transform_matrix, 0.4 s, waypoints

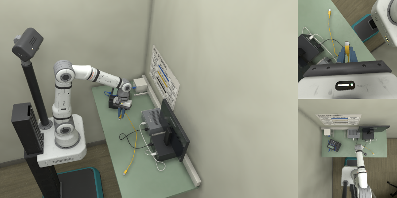R 415 -15 270, -14 -24 -96, -86 51 0, 13. Base. Camera 187 -1031 1458, 27 66 -70, 96 -28 10
matrix: -0.491 -0.860 -0.138 0.415 -0.827 0.510 -0.235 -0.015 0.273 -0.001 -0.962 0.270; gripper: 0.013
base: 0.000 0.000 0.000

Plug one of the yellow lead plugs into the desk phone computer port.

matrix: -0.211 -0.976 -0.061 0.405 -0.941 0.220 -0.258 0.069 0.265 0.003 -0.964 0.251; gripper: 0.006
